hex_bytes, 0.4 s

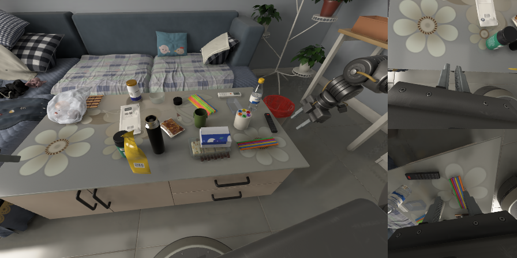R 474 480 517, -23 95 19, 6 21 -98, 49. L -579 412 273, 3 86 50, 100 0 -5, 14. Base. Camera 1099, 0 71 70, 100 0 0

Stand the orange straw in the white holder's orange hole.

8008008008008008008E0800800800800800800E04A4C800800
